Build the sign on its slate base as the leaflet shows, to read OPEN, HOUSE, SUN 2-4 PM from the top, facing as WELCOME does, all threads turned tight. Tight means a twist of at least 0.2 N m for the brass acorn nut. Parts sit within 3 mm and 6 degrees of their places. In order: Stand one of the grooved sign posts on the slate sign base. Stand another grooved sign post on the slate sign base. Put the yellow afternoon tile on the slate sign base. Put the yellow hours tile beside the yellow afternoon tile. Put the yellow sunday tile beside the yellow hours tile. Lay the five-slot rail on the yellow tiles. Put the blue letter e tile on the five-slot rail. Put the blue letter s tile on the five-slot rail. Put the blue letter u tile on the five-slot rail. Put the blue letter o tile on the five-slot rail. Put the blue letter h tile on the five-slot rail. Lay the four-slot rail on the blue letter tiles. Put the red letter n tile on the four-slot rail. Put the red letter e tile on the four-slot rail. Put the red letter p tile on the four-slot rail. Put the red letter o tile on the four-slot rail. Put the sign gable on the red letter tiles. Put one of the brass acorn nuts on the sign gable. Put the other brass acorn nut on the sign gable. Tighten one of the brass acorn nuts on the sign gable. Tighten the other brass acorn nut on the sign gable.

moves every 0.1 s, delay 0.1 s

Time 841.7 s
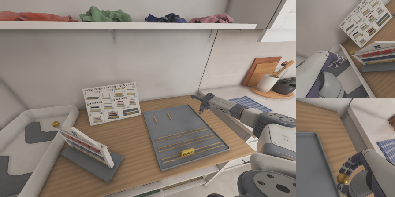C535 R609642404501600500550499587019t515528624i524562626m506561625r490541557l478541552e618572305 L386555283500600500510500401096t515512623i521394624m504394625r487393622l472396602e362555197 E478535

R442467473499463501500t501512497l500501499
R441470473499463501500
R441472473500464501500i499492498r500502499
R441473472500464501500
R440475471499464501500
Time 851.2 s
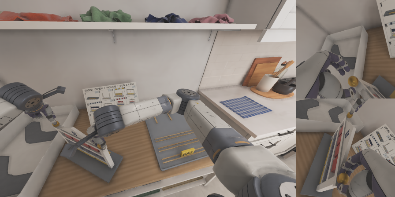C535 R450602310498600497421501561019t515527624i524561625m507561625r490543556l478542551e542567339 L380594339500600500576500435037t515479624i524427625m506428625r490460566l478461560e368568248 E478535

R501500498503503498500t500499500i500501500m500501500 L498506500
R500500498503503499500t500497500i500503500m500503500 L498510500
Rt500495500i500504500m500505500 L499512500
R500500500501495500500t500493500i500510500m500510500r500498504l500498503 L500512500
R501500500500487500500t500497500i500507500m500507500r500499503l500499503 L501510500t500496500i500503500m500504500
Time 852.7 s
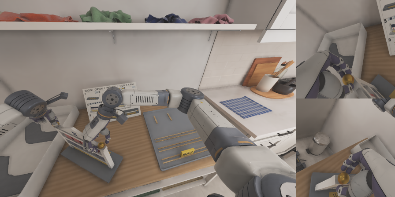C535 R450602310501600500429501429034t515522624i524571626m507571625r490540565l479540559e546565339 L380602339500600500576500435018t516470624i524438625m506437625r490460563l479461557e368571247 E478535

R500500499500439500500t500503500i500497500m500497500e448501490 Lt501484494i498509497m500509496l501500498
R500500499500450500500t500505500i500494500m500495500 Lr500500497l500500498
R500499500500465500500t500505500m500495500 Lt502481494i499509497r500500497l500500498
R501500500500482500500t500505500i500494500m500495500 Lt502479493i499510497m499510496l500500498
R501500500t500505500m500495500 Lt502478493r500499497l500499498
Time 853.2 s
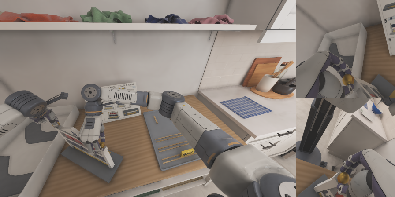C535 R450602310500600500502500400024t515527624i524566626m507566625r490541566l478539560e526567335 L380602339500600500576500435018t516471624i524438625m507437625r490460559l479460554e368571247 E478535

Rt501505499i499497499m499497499 Lt502479493l500499498
R500500500501500500500t502519494i498491497m499492496r500500497l500501498
Rt503529488i498486495m499488494l501500497 Lt501481494m500509497r499499499l500499499
Rt503526490i498487496m500489495r500500497l501501497 Lt501482494l500499499
Ri498486495m500488495r500500497l501501497 Li498509497m500508497r500498499
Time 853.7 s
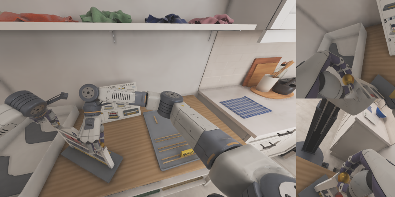C535 R450602310500600500505500400018t515531624i524563625m506564625r490540564l479539557e524567335 L380602339500600500576500435018t516470624i524438625m506437625r490459557l478459552e368571247 E478535

R500500500500506500500t502523492i498487496r500500497 L500500500500506500500t501483495
R501500501500525500500t502521493m499489496r500500497l500500498e522500507 L501500500500526500500t501484495i498508497
R501500501500545500500t502520494i498489497m499490497r500500497l500500498 L501500499499545500500
R501500501500556500500t503518494i498490497m499491497l500500498e551497512 L500500498499556500500m500507497
R501500500500557500500t503516495i498492497m500493497r500501497l500501498 L500500499500557499500t501483495m500508497e493498479
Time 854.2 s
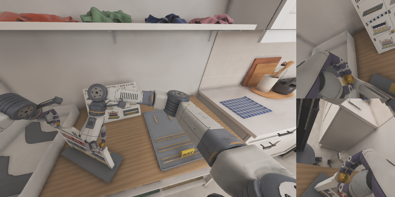C535 R450602310501600500458501409019t514530624i524563625m506563625r490540559l479540553e536567338 L380602339499600499536499407018t516470624i524438625m506437625r490457556l478458551e365570239 E478535

R500500501500554500500t502514496i499493498m500494498l500501498 L500500500501555499500t501481494i498510497m500509496
R500500500500553501500t502513496 L499500500501553499500t501480493
R500500500500550501500t502514496r499501499l500501499 L499500500500551500500
R500500500500548501500t502515496 L500500501500549500500
R500500500500548500500i498492498r499501499 L500500501500550500500
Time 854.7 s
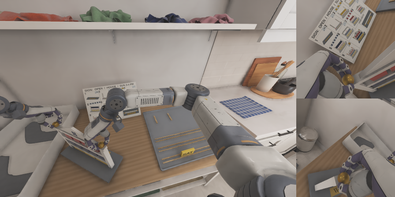C535 R450602310500600501406501465019t514529624i524563625m506564625r490542557l478542551e550561340 L380601339499600499459499409018t516470624i523438625m506437625r490457556l478458551e365571238 E478535

R500500499500550500500m500493497r500501499 L500500501500551500500
R500500500500552500500 L500500500500553500500t500483495i499509497m500508497
R499500500500555500500 L500500500500555500500t500482494i499510497
R499500500500548501500t502508498i499496499m500496499 L500500500500548500500t500490497i499506498m500505498
R499500500500531501500t500501500i500499500m499500500 L500500500500531500500t500499500i499500500m500501500
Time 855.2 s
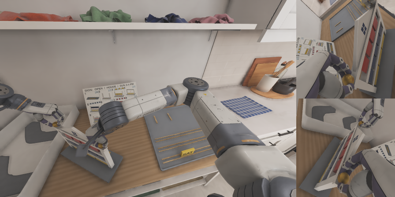C535 R450602310500600500416500554019t514529624i524563626m507563625r490543556l478542551e544553339 L380601339501600500402501479018t516471624i524438625m506437625r490457556l478458551e376568262 E478535

R500500501500514500500t500498500i500502500m500502500e486533499 L499500500500513501500t500502500i499498500m500498500e510495513
Rt500497500i500504500m500504500 Lt500503500i500496500m500496500e501494503
R500501499500498499500t501494500i500509500m500507500r500499502l500499501 L500500500500497501500t500506500i500493500m500493500r500501502l500501501
R500499501500491500500m500507500r500499504l500498503 L499500500500490500500t499505500m500494500r500501504l501502503
R500500500500478500500t501497500i500504500m500504500l501498506 L500500500500478500500l501503504
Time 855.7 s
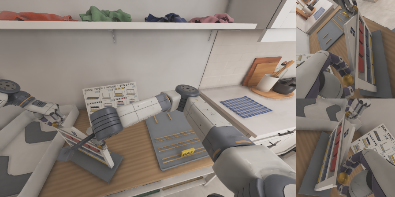C535 R450601310500600500421500562031t514524625i524569626m506569625r490542557l478542552e540562339 L380601339500600500401500488029t516476624i523432625m506431625r490458557l478459552e378566265 E478535

R500501499500461500500m500501500r500499506l500499504 L499500500500461500500r500501506l501501505
R500501500500449500500l500500502e531489502 L500500499500449500500
R500500500500447500500r500499505l500500502 L500500499500446500500r500501505l500501503
R500498501499451501500r500500502e513481501 L501499499501450499500r499500502l500500502
R500499500499452500500r500500502 L500500500501451500500r500500502l500500502
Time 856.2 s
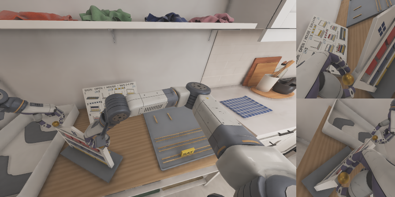C535 R450602310501600500401501489035t515522625i524572626m506572625r490540565l478540558e552559340 L380601339499600499438499422034t515478624i523429625m506429625r490460565l479461558e367571244 E478535

R500499502500452501500l501500501 L500500500501451500500r500500501
R500501500500450500500 L501501500500450499500
R499500501500449500500 L501500501500450499500e498503493
R499500500500448500500l500499501 L500500501500448499500e504514507
R499500500500446500500 L500501501500445500500
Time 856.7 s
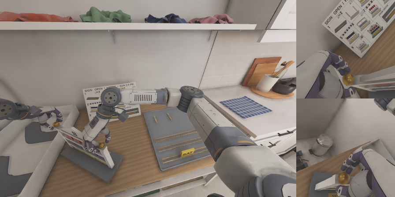C535 R450602310500600500434501425035t515522625i524572626m506572625r490540566l479540559e545563339 L380601339500600499507499400034t515478624i523429625m506429625r490459566l479461559e364570236 E478535

R499500500500443500500t500504500i500495500m500496500 L500499501501442500500t500497500i500503500m500503500
R500500500500452500500t500506500i500494500m500495500e456499490 L500499500501451501500t500491500i500504500m500504500
R500500500500467500500i500494500m500495500 L500499500500466500500t500496500i500504500m500504500
R501500501500483500500t500505500i500495500m500495500 L499500500499482500500t499497500i500504500m500504500
Rt500501500i500498500m500499500 L500500500t500502500i500504500m500504500
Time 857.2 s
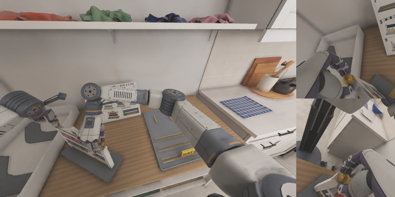C535 R450601310500600500504500400023t515528625i524565626m506566625r490540566l478539559e525565335 L380601339501600501575500434024t515473624i523434625m506433625r490460566l479461559e369574247 E478535

R500500500t501512497i499494498m500495498r500500499l501500499 Li500504500m500504500
Rt502521493i498490496m499491496r500500497l501500497 Lt501490498i500504499m500503499r500500499
Rt502518494i499491497m499492497 Lt502479494i499508497m499507497r500500497l500500497
Rt502519494i499490497m499491497r500500497l501500497 Lt501482495i499506498l501500497
Rr500500497l501501497 Lt501481494i499509497m500508496r500500497
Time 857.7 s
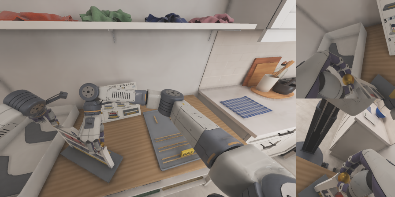C535 R450602310500600500505500400018t515531624i524563625m506565625r490540563l479539557e524565335 L380601339500600500576500435019t516470624i523437625m506436625r490459564l479461558e369574247 E478535

Rt502520493i498489496m500490496 Lt502478492i498511496m500510495r500500497l501499498
R500500500501510500500i498489497r500500497l500500498 L500500500500510500500l501500498
R500500500501530499500t501519494r500500497l500500498e526498508 L500500500500530500500t502476491i498513496m499512495r500500497l500500498
R501499500500547499500 L500500499500547500500r500500497l500500498
R501500500500555500500 L500500499500556500500t501474490i499514495m500513495l500500498
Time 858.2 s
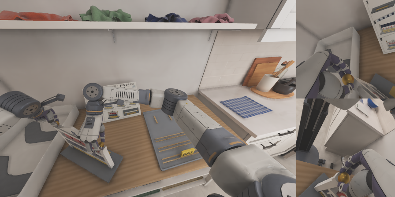C535 R450601310501600501472501404018t514530624i524562625m506564625r490540559l479540553e533564337 L380601339500600499550499414018t516469624i523437625m505437624r491460559l479460554e367574241 E478535

R500500500500556501500t503520493r500501498l500501499 L500500500500557500500t502473489i498515494m500514494r499499498l500499498e494496481
R500500501500556501500t503519494i499491497m500491497 L500500500501556499500t502472489r499499498
R500500501499554500500t503517495i499492498m500492498 L500500500501555499500t502473490i498514496m499514495l500499499
R500500500499551500500t502516495r499501499l500501499 L500500500501551499500t501474490i498513496m500513495r500499499l500499499
R500500499500549500500t502515496i498493498m500493498 L500500501500550500500t501475491i498512496m500512495
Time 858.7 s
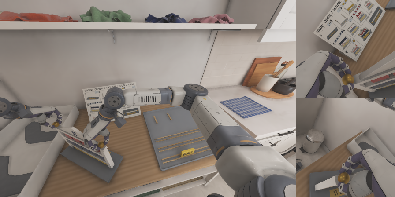C535 R450602310501600500411501455018t514530624i524562625m506564625r490541557l479541552e549561340 L380601339500600500470500405017t516469624i524438625m505437625r490459557l479459552e365574237 E478535

R500500499500548500500t502513496i498494498r499501499e504497501 L499500501500549500500t501478492i498511496m500510496r500499499l500499499
R500500500500548500500t503512497i499495498m500495498r500502499 L500500501500550500500t500481494i498510497m500509497r500499499
R499500501499551500500t503511497 L500500501500552500500t500483494i498509497
R499500501500554500500t503510497i499496498e468504499 L500500501500554500500t500484495i499508497m500508497
R499500500500545500500t501505499i499498499m500498499r500499500 L500500500501544500500t500492498i500504499m500504499
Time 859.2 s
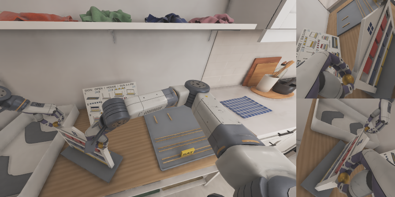C535 R450602310501600499410501543019t515530624i524562625m507564625r490543556l478541551e546557339 L380601339501600500405501467018t515470624i524437625m506436625r490458556l478458551e375571259 E478535

R499500500501527500500t499500500i499500500m500500501 L500500500500527501500t501500500i501500500m499500500
R500499500501511500500t499498500i500502500m500502500 L500500499500510501500t500502500i500497500m500498500
Rt500496500i500504500m500504500 L500500499t500504500i499496500m500496500
R500500499500496500500t501493499i500509500m500508499r500499502l500499501 L500500499500496500500t499506500i499493500m500492500r500502502l500501502
R500501500500489499500t501495500m500506500r500499503l500499503 L499500500500489501500t499506500m500494500r500501504l500501503
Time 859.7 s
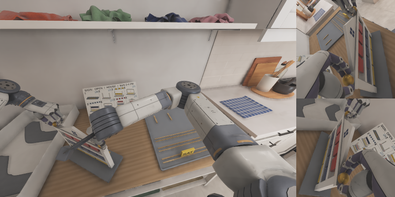C535 R450601310500600500423500564026t514526624i524566625m507568625r490542556l478541551e540558339 L380601339501600500400501491025t516474624i524434625m506433625r490458556l478458551e379568266 E478535

R500501501500476499500i500504500m500503500r500499507l501498506 L499501500500475501500t499503500m500497500l501502506e482507473
R500500500500461499500r500499506e528498503 L499501500500460500500r500501507l500501504
R500499500499451500500 L500500499500451499500r500501505
R500499500499449501500r500500502l500500502e523500501 L501499499501449499500r500501505l500500502
R500500501499450501500r500500502l500500502 L501499500501449500500r500500502
